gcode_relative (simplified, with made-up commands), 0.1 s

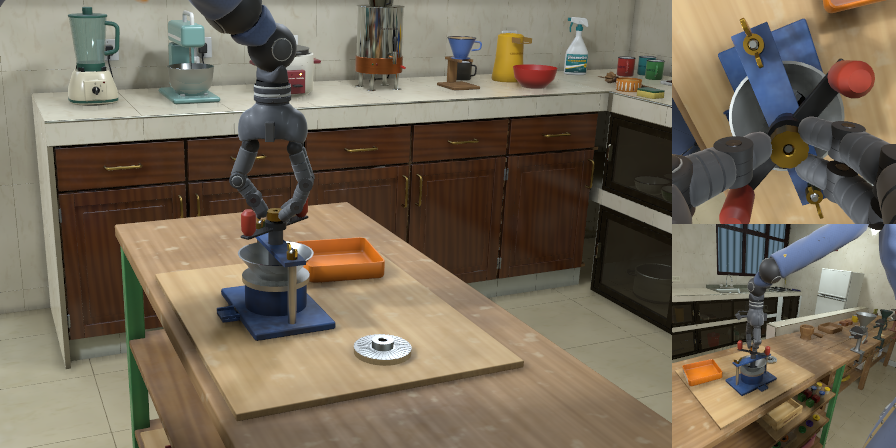R 713 -42 200, 1 0 -100, 89 -46 0, 17, tips 0 -20 175, 15 20 177, -15 20 177. Base. Camera 207 -1338 616, 41 86 -30, 90 -43 2

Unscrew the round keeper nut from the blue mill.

G91 G1 X-0.2 Y0.3 Z0.5 A0.0 B0.0 C-0.8 S2.6
M100 (thumb) 0.0 -8.1 4.1
M100 (index) 0.0 6.1 2.4
M100 (middle) 0.0 6.0 2.2
